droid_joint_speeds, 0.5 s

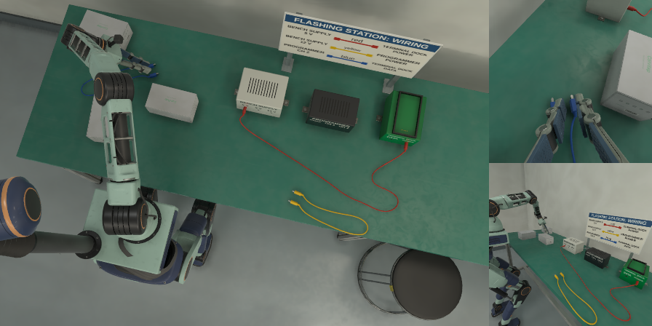R joints -13 69 39 66 109 -90 -64, 592 165 817, 12 -64 -76, -81 -50 29, 19. Torso joints 311. Base. Camera 8 -356 2317, 20 5 -98, 22 -98 0

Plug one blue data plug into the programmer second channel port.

[-0.14, 0.31, -0.07, -0.49, 0.01, -0.20, -0.34, 0.86, 0.000, 0.000, 0.000, 0.000]
